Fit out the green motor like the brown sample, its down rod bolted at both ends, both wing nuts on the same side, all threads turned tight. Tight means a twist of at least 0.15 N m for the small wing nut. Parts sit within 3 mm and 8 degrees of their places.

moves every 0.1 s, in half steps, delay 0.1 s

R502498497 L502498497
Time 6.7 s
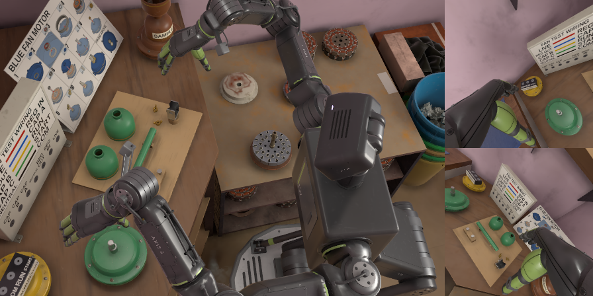C559 R481775473500600501400500490096t515488623i521606624m504606625r487607622l472604602e547773519 L438764358499600500600501509096t515512623i521394624m504394625r487393622l472396602e505760312

B500500497
B501500489
B502500479
B502501468
B502501458
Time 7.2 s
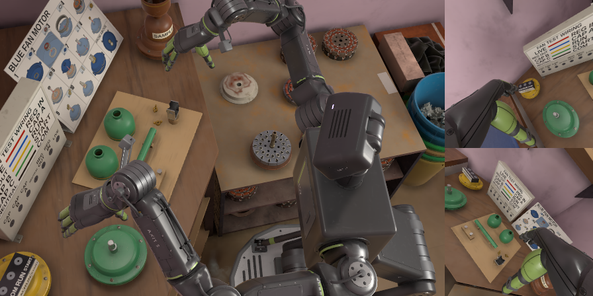C559 R485775478500600501400500496096t515488623i521606624m504606625r487607622l472604602e554773521 L436765366499600500600501503096t515512623i521394624m504394625r487393622l472396602e500760317

B503501450
R504496498 B504501442
B505501435
L501498498 B505501429
B505501425
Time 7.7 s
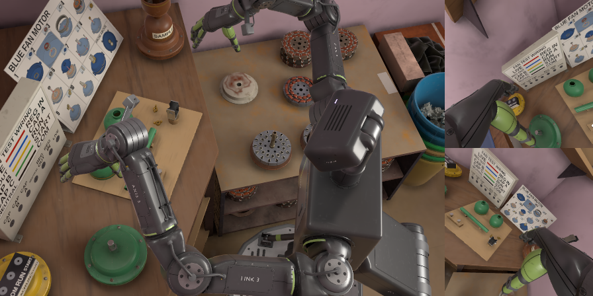C559 R506775498500600501402500519096t515488623i521606624m504606625r487607622l472604602e583773523 L432765400500600500598500480096t515512623i521394624m504394625r487393622l472396602e483760337

B505501423
B505501422
B505501423
B505501424
B505501427
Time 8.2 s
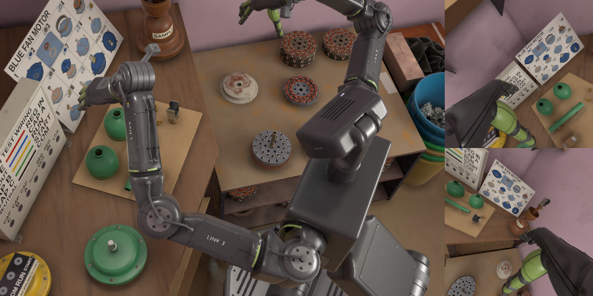C559 R539775515501600501412500547096t515488623i521606624m504606625r487607622l472604602e619773516 L440764443500600500588501452096t515512623i521394624m504394625r487393622l472396602e469760368

B505501431
B504501437
B503501445
B503501454
B503501463
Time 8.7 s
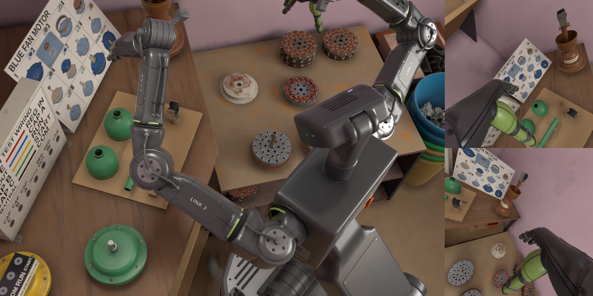C559 R566775521501600500425500566096t515488623i521606624m504606625r487607622l472604602e645773504 L453764473500600500575501434096t515512623i521394624m504394625r487393622l472396602e465760393

B502500473
B501500483
B500500493
hold
hold
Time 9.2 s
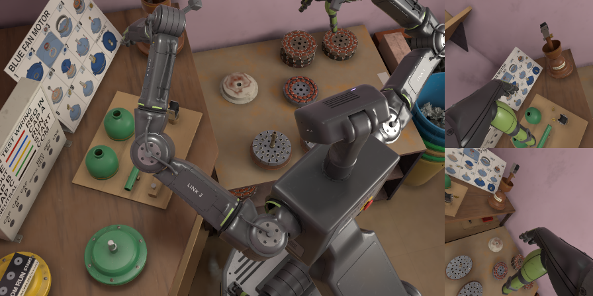C559 R573775521501600500429500570096t515488623i521606624m504606625r487607622l472604602e651773500 L458764480500600500571501430096t515512623i521394624m504394625r487393622l472396602e465760400

hold
hold
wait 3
Lm500501500
Li498500500m500515500r500508501l500501501
Li496500500m500547485r500538496l502520507
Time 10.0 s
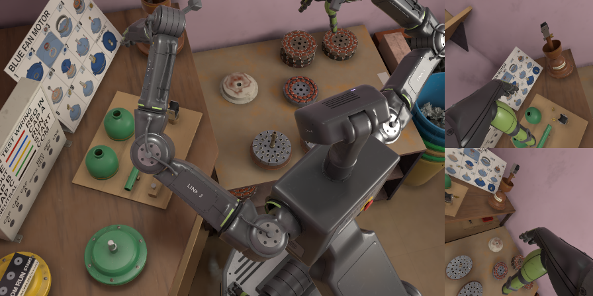C559 R573775521501600500429500570096t515488623i521606624m504606625r487607622l472604602e651773500 L458764480500600501571501430096t515512623i521394624m504395625r487393622l472396602e465760400

Li495500500m501554465r502563471l505552498
Lm502540454r502552451l507562471
Li498500500m502517465r502525452l505540452
Lr501504474l502512464
Ll500499483
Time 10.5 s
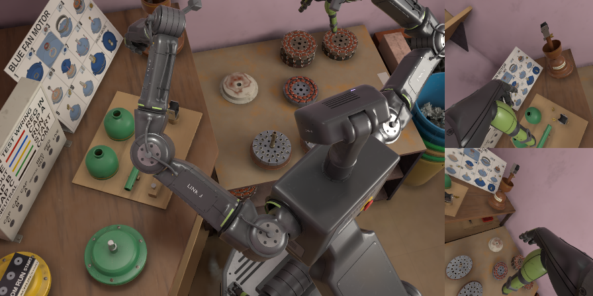C559 R573775521501600500429500570096t515488623i521606624m504606625r487607622l472604602e651773500 L458764480500600501571501430072t515512623i516395624m506456577r490460571l479463569e465760400

hold
L497504500500498500500r500500498
L493532515500488497500l500500499
L486580537498472493500r500500499
L479632557496456492500
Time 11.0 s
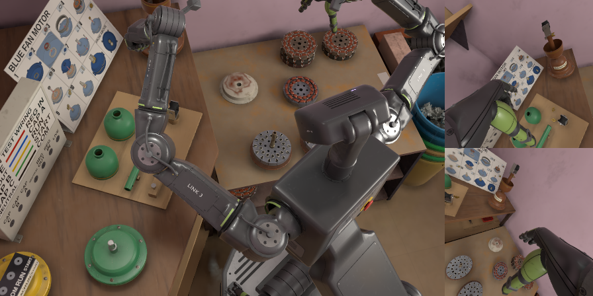C559 R573775521501600500429500570096t515488623i521606624m504606625r487607622l472604602e651773500 L457770483501600500576499435072t515512623i515394624m506457575r490460566l478461560e466764403

L477668563496446495500
L484682556497444500500
L494674541499448507500
L502640524501460511500
L504592511503474510500
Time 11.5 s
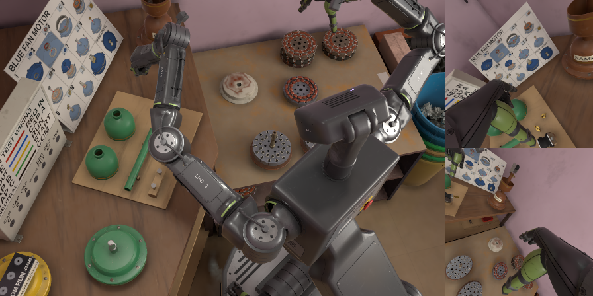C559 R573775521501600500429500570096t515488623i521606624m504606625r487607622l472604602e651773500 L453815498503600499597497477072t515512623i515394624m506457575r490460566l478461560e476785417

L503542502502488504500
hold
hold
hold
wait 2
L501494496
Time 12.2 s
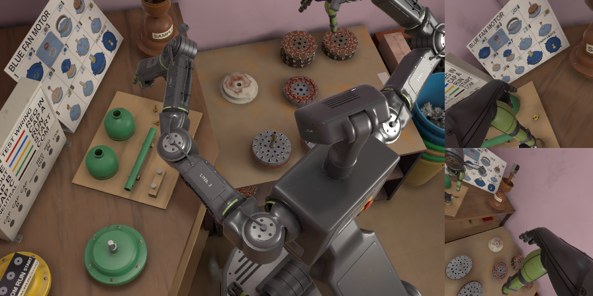C559 R573775521501600500429500570096t515488623i521606624m504606625r487607622l472604602e651773500 L453824499500600500599500485072t515512623i515394624m506457575r490460566l478461560e477788418

hold
hold
hold
R497506500501504496500t500511501i500489501m500488500r500488500l500491504 L501506496t500489501i500511501
R491518505502508494500 L501514496
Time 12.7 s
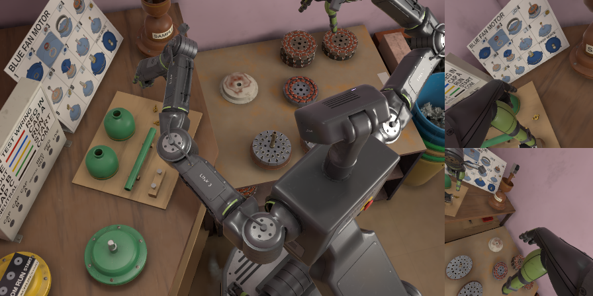C559 R573775521501600500429500571096t515488623i521605624m504606625r487606622l472604602e650773500 L453824499500600500599500485071t515512623i515395624m506457575r490460566l478461560e477788418

R483534509503514490500t500513501i500487500m500488500r500489500l500493503 L500526497t500486501i500514501
R478548516504520485500t500512500i500489500m500488500r500489500l501492503 L500538497t500488500i500513500
R471566521505526481500t500512500i500488500m500488500r500488500l501486503 L501550496t500487500i500513500
R467578523509530479500t500511500i500488500m500488500r500489500 L501554496t500488500i500512500
R466588521510532480500t500511500i500490500m500489500r500489500 L500552497500498500500t500489500i500512500
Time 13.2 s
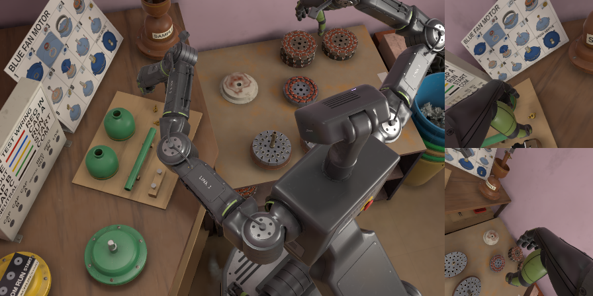C559 R568789526515599502444506583059t515509624i521583625m504584625r488585622l473585609e643771505 L453834499500600500599500485038t515490624i515418625m506457575r490460566l478461560e477795417

R467590517511530483500t501511499i500495499m500497499r500494500l500496500 L500542497t500490500i500512500
R469592511510528487500t500501500i500497500m500496500r500496500l500496500e451502520 L501528496t500491500i500512500e502510497
R472588504512526491500t500502500i500497500m500498500e452504519 L501518496t500491500i500510500e500502497
R477574497512520494500t501519496i500488498m500492499e457508517 L500506497t500490500i500505500e501500498
R482558497508516496500t500501500i500499500m500499500 Lt500496499i500505499
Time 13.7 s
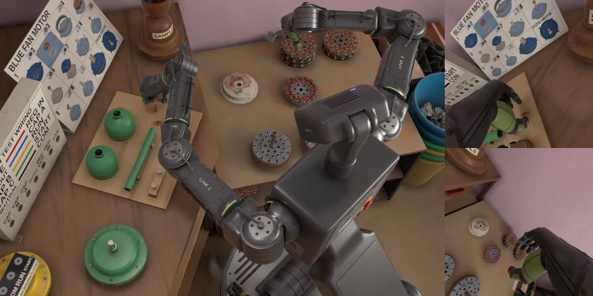C559 R560814530528596506469503595041t515519624i521574625m504575625r488576622l473578609e630773511 L453844499500600500599500486014t515475625i515436626m506457574r490460566l478461560e477798417

R488540496506512499500i500504501 Lt502482494i503520493m500500498r500499498l501499498
R492526497503506500500 Lt500494498i500506498m500499500r500499500l501500499
R498512496503502500500 Lt502480493i503516493m500500498r500500498l501500498
Lt499503502i499495502m500500501r500500501l500500501
Lt501490497i502509497m500500498r500500499l500500499
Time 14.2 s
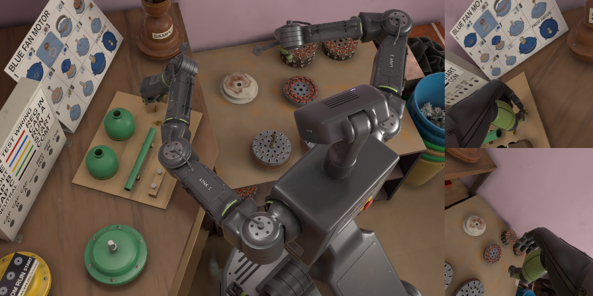C559 R557823530530595508476500597041t515519624i521575626m504575625r488576622l473578609e626774512 L453844499500600500599500486000t516460621i517449621m506457573r490460565l479461558e478798417

R500496497 Lt499507503i498492503m500500501r500500501l500500501
Lt499508503i498489503r500500501
hold
R500496497
R499494494
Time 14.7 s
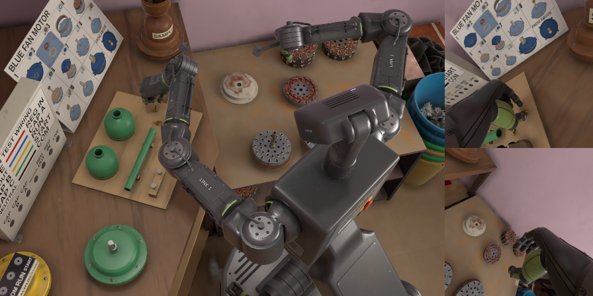C559 R557823530530595508476500597041t515519624i521575626m504575625r488576622l473578609e626774512 L453844499500600500599500486005t515468624i516439625m507457574r490460566l479461559e478798417

hold
hold
hold
L498504496
L498510496
L496518495502502501500
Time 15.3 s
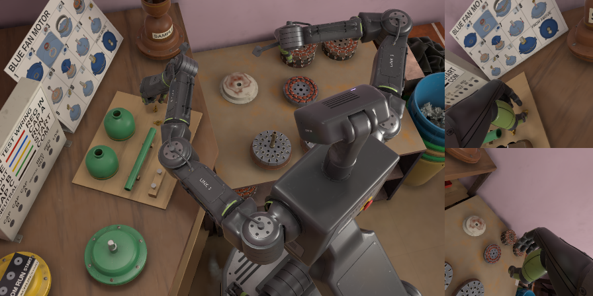C559 R557822530530595508476500597041t515519624i521575626m504575625r488576622l473578609e626774512 L453845499500600500599500486006t515469625i516438625m507457574r490460566l479461559e478798417

L495522496
L496524495
L498520496
L500512497
L500506497
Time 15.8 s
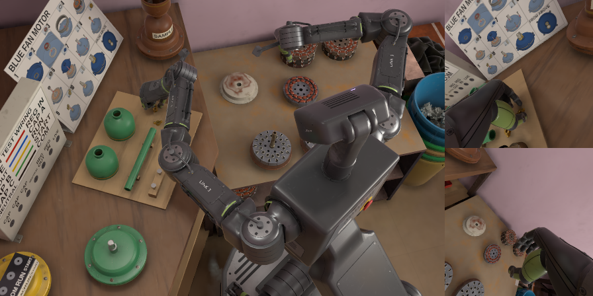C559 R557822530530595508476500597041t515519624i521575626m504575625r488576622l473578609e626774512 L452851498500600500599500485007t515469625i516438625m507457574r490460566l479461559e478801416

hold
hold
hold
Lt500494500i500503501
hold
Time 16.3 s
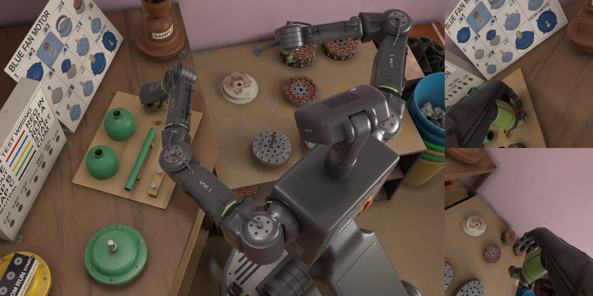C559 R557822530530595508476500597041t515519624i521575626m504575625r488576622l473578609e626774512 L452851498500600500599500485006t515469625i516438625m507457574r490460566l479461559e478802416

Lt500494500i500505500
Lt500494500i501508500
Lt500495500
Li501507499
Lt500494498i501508497m500500499r500500499
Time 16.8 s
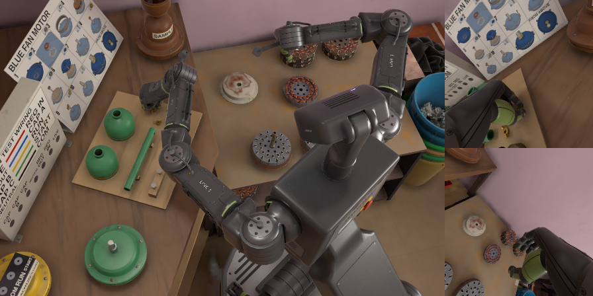C559 R557822530530595508476500597041t515519624i521575626m504575625r488576622l473578609e626774512 L452851498500600500599501485000t515461625i516444627m506457574r490460566l479461559e478802416

Lt501491496i502510496m500500497r500500497l500500497
Ll501500497
Lt501491497i501508497m500500497r500500497
Lt501494498i501506498m500500497r500500497l501500498
Lt501495499i501505499m500500497
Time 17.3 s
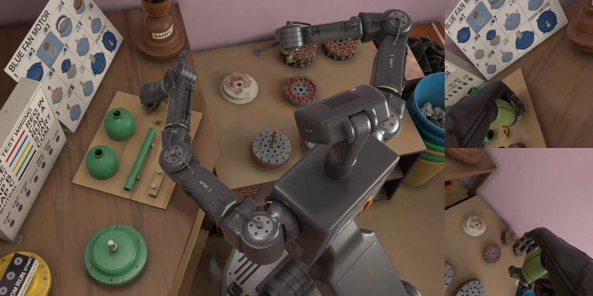C559 R557822530530595508476500597041t515519624i521575626m504575625r488576622l473578609e626774512 L452851498500600500599500485000t515460624i516446626m507456570r490460562l479461556e478802416

Lr500499498l500499498
L500496497
L500492497
L500482497
L500470497
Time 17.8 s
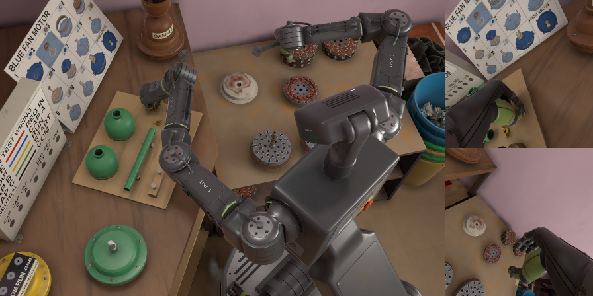C559 R557822530530595508476500597041t515519624i521575626m504575625r488576622l473578609e626774512 L452850498500600500599500485000t515460625i517445626m507456568r490459560l479460554e478801416

R500496497 L500456497500498500500
L500440497
L502424497500502500500
L501414496497506500500
L504404495496514502500
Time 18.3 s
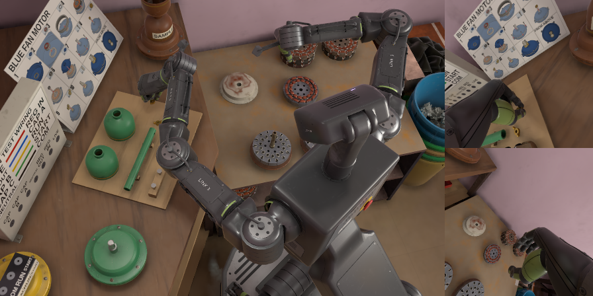C559 R557822530530595508476500597041t515519624i521575626m504575625r488576622l473578609e626774512 L452835498499600500599501484000t515460625i517445626m507456568r490459560l479460554e476793417

L508396493495526504500e486446495
L509388492491538505500e483438487
L511382489488548509500e484434485
L514380488487554510500
L515380487486556512500
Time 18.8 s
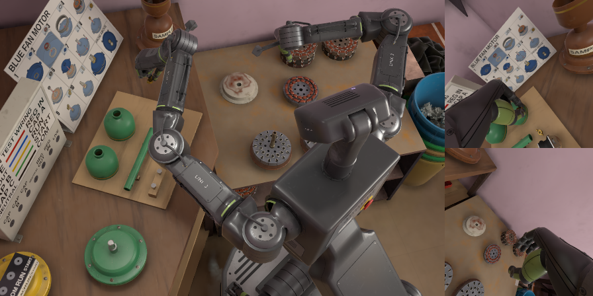C559 R557822530530595508476500597041t515519624i521575626m504575625r488576622l473578609e626774512 L454805496492599493588504453000t515460625i517445626m507456568r490459560l479460554e471777413

L517382485485560513500
L519388482484564518500
L523398480484570521500
L524404478485576526500e490452470
L525416474484578531500t502494498i500506498l500500501
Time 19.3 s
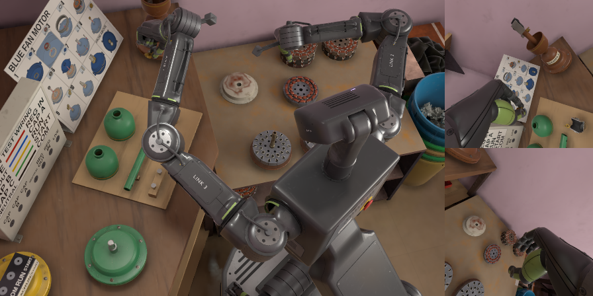C559 R557822530530595508476500597041t515519624i521575626m504575625r488576622l473578609e626774512 L459775492469595490544505410000t515460625i517445626m507456568r490459560l479460554e469762406

L529430472486578535500
L532450472489576537500
L532470469489576540500t502493498i501507498m500500499l500500499
L533490467491576541500i501508497r499499499
L535510469494574544500t501492497m500499498r499499498l500499498
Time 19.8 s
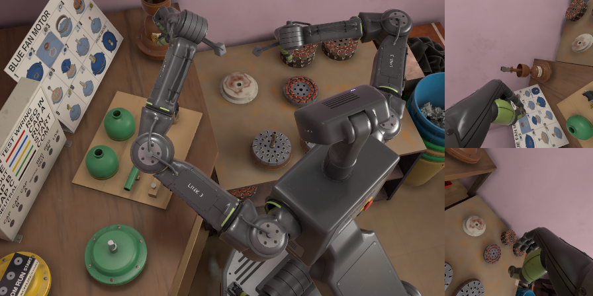C559 R557822530530595508476500597041t515519624i521575626m504575625r488576622l473578609e626774512 L466760486437576515471495404000t516460625i516445626m507456568r490459560l478460554e463761396

L537530465497574546500m500499498
L538550464502572547500e459552438
L541568463504570546500m500500499r500500499
L541584463507566546500
L540596465508560545500
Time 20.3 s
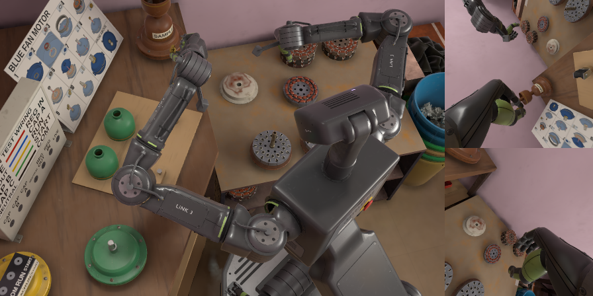C559 R557822530530595508476500597041t515519624i521575626m504575625r488576622l473578609e626774512 L477772479435545561424470442000t516460624i516445626m507455565r490458558l478459553e452776379

L539604467511556541500
L537610468513550538500
L535614469516546535500
L533606470515542532500
L531594473514536528500t501493498
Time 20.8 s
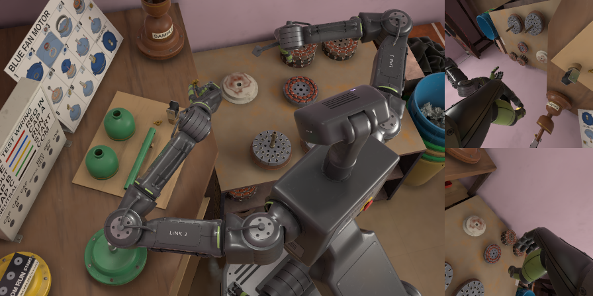C559 R557822530530595508476500597041t515519624i521575626m504575625r488576622l473578609e626774512 L488800471461514591420445475000t516460624i516445626m507456565r490458558l478459553e450797360

L523574480511528521500t501495499i501506499r500500501
L515548487506520515500m500500501l501501501
L509528492503512510500i501506498m500500502r500500502
L502510497500504503500l501501501
hold
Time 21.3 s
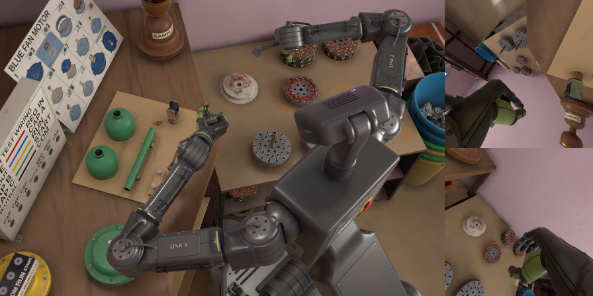C559 R557822530530595508476500597041t515519624i521575626m504575625r488576622l473578609e626774512 L493815468479502598426434486000t516461625i516446626m507456567r490458559l479460554e451802353

L501498498
hold
hold
B500500502
B500500509
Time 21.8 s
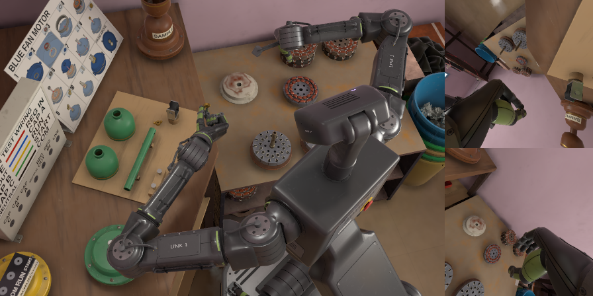C559 R557822530530595508475500597041t515519624i521575626m504575625r488576622l473578609e625774512 L493815468479503598426435486000t516462625i516448626m507456567r490458560l479460554e451802353

B500500518
B500500527
B500500536
B500500545
B500500552
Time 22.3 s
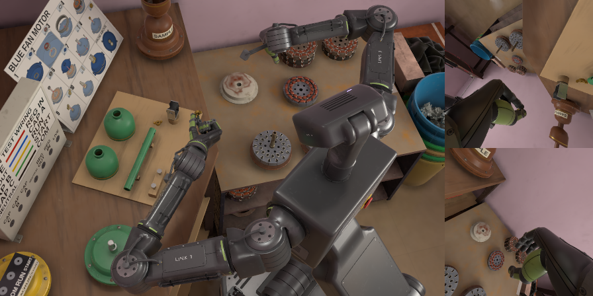C559 R541822527529595511464500593041t515519624i521575626m504575625r488576622l473578609e611774517 L485815458467503595428435477000t516462625i516448626m507456567r490458560l479460554e456802339

B500500559
B500500565
B500500571
B500500574
B500500577
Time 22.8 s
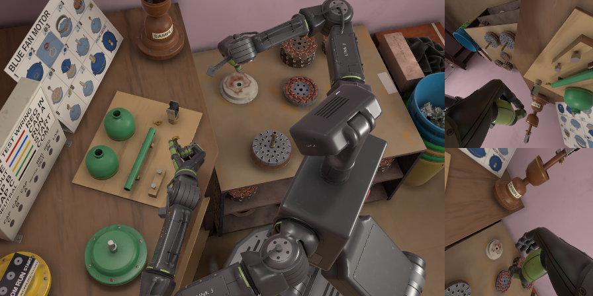C559 R507822514525595518442500581041t515519624i521575626m504575625r488576622l473578609e577774522 L470815433445503583436435460000t516462625i516448626m507456567r490458560l479460554e473802311

B500500579
B500500580
B500500579
B500500578
B500500575
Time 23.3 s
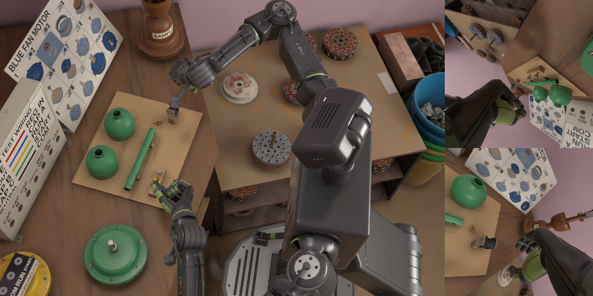C559 R473822488518595525420500560041t515519624i521575626m504575625r488576622l473578609e537774517 L462815400422503563451435442000t516462625i516448626m507456567r490458560l479460554e501802284

B500500572
B500500567
B500500561
B500500554
B500500547
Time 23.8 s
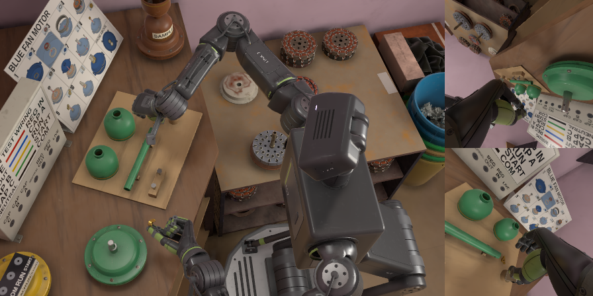C559 R452822460512595529408500539041t515519624i521575626m504575625r488576622l473578609e507774504 L463815372409503542467435432000t516462625i516448626m507456567r490458560l479460554e530802270

B500500539
B500500531
B500500521
B500500512
hold
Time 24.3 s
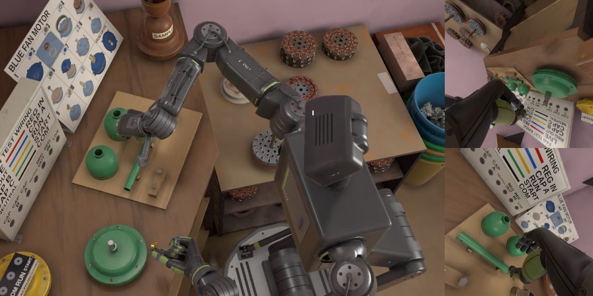C559 R445822447509595530404500529041t515519624i521575626m504575625r488576622l473578609e495774496 L466815360405503532474435429000t516462625i516448626m507456567r490458560l479460554e543802266

hold
hold
hold
R501512498
R501530498503500500500
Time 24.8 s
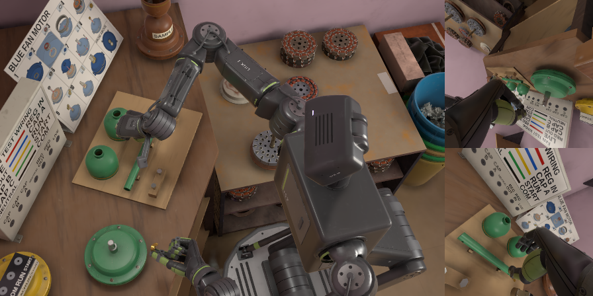C559 R445823447509595530404500529041t515519624i521575626m504575625r488576622l473578609e495775496 L466815360405503532474435429000t516462625i516448626m507456567r490458560l479460554e543802266

R498554499506500499500
R498572499506500499500
R498578499504500498500
R501572498504500498500
R501558498e490516490
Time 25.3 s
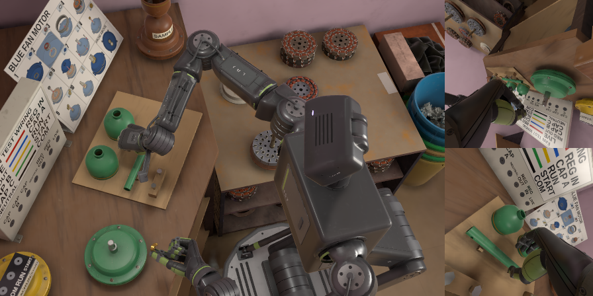C559 R444842446510594534404500529041t515519624i521575626m504575625r488576622l473578609e492781494 L466815360405503532474435429000t516462625i516448626m507456567r490458560l479460554e543802266

R503544500e492512491
R503526500e496510495
R501516498e496504495
hold
hold
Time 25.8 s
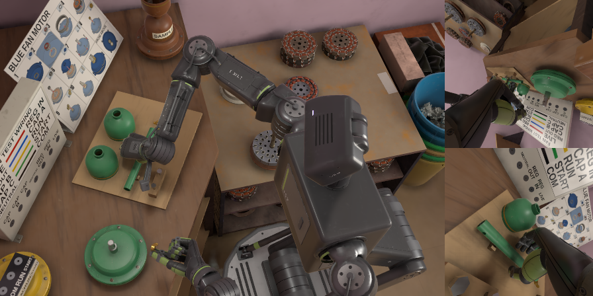C559 R444850446510593534404500529041t515519624i521575626m504575625r488576622l473578609e491783492 L466815360405503532474435429000t516462625i516448626m507456567r490458560l479460554e543802266

hold
Rt500505500i500494500m500495500r500495500l500495500
R502498501
Rt500505500i500494500m500495500r500495500l500495500
Rt500504500i500493500m500495500r500495500l500495500
Rt500504500i500493500m500495500r500495500l500495500 Lt500492498i500502499m500501501l500500501
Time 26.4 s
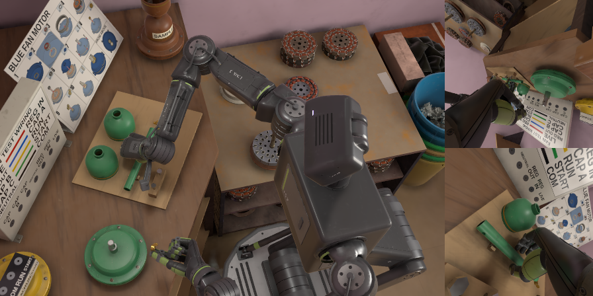C559 R444850447510594534404500529028t515525624i521568626m504569625r488570622l473572609e491783492 L466815360405503532474435429000t516462625i516448626m507456567r490458560l479460554e543802266

Rt500504500i500493500m500495500r500494500l500495500
Rt500504500i500493500m500495500r500494500l500495500
Rt500504500i500493500m500495500r500494500l500495500
Rt500499500i500498499m500495500r500494500l500495500
Rm500497500r500494500l500495500
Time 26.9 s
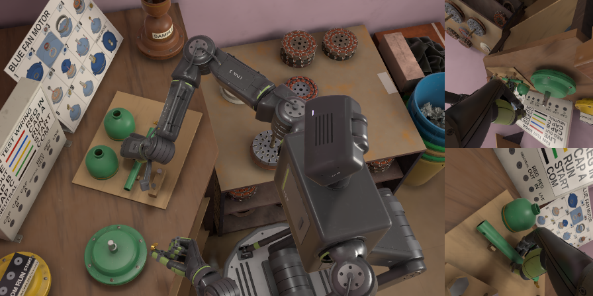C559 R444850447510594534404500529019t515527625i521560627m504561626r488561622l472564609e491783492 L466815360405503532474435429000t515462625i516447626m507457568r490458560l478460555e543802266

Rt500511497i500491497m500499499r500493500l500492500
Rt501522493i499487496m500497498
Rt502529490i499484495m500495497
Ri499484494r501495498
Rt503526491r501494497
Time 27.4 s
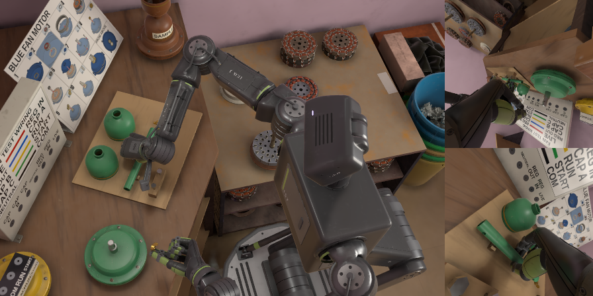C559 R444850447510593534404500528016t515529624i522559626m504561625r487556623l472556609e491783492 L466815360405503532474435429000t515462625i516447626m507457568r490458560l478460555e543802266

hold
hold
hold
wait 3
R500490500
R501480498
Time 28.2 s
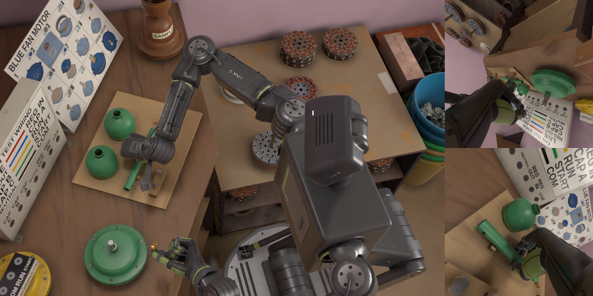C559 R444849447510593534404500528016t516529624i522559626m504560624r488555622l472556609e491783493 L466815360405503532474435429000t515462625i516447626m507457568r490458560l478460555e543802266

R502464491497500500500t501526491i498483494r500497498
R501448483492500504500
R500430467482500507500
R497418452471500508500i498481493m501494498r500501501
R495414435460502512500
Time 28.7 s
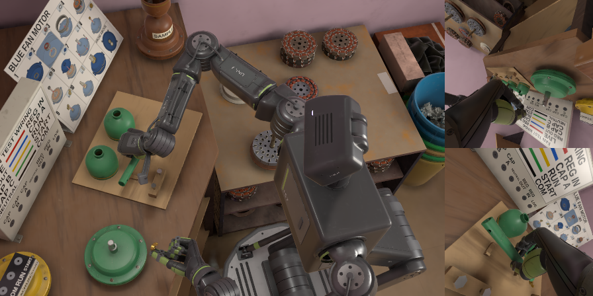C559 R443835439506598521404500528015t515530624i521560627m504561625r487553620l472556609e492779494 L466815360405503532474435429000t515462625i516447626m507457568r490458560l478460555e543802266

R492412423452502516500e505480504
R491412417449502516500t503524491r500499500e501478498
R492412415448502515500
R493418414444500517500
R492426413442500519500
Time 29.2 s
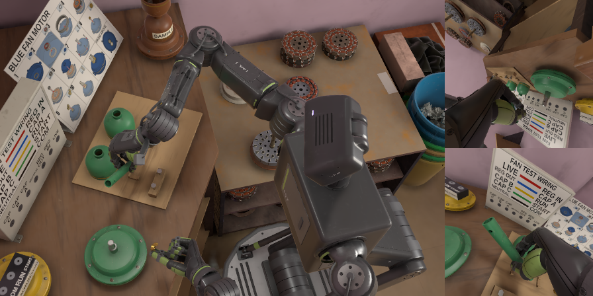C559 R440812415492596473405500530015t515530624i521560627m504561625r487553621l472556609e492775494 L466815360405503532474435429000t515462625i516447626m507457568r490458560l478460555e543802266

R492436413438500521500
R493446411433500521500
R493456411430500522500e494526495
R493466408433498521500
R492476413442498519500
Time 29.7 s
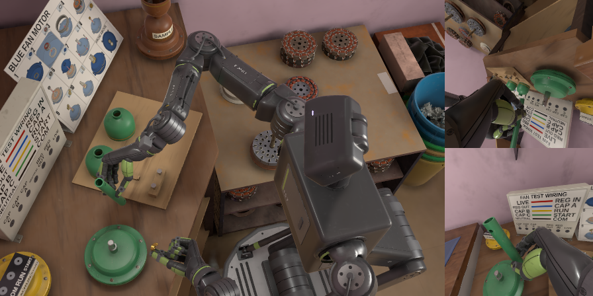C559 R437797388477559423404500529015t515530624i521560627m504561625r487553621l472556609e490781491 L466815360405503532474435429000t515462625i516447626m507457568r490458560l478460555e543802266

R492486423455500516500
R492498438470500510500
R494504452484500505500
R496504469
R497504485
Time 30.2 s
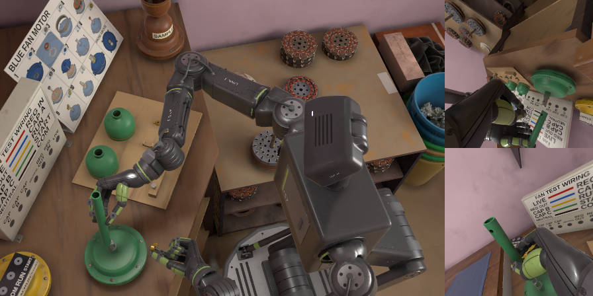C559 R434795372474536411404500528015t515530624i521560627m504561625r487553621l472556609e483790482 L466815360405503532474435429000t515462625i516447626m507457568r490458560l478460555e543802266

hold
R503498500
hold
hold
Rt504524491i499480492
hold
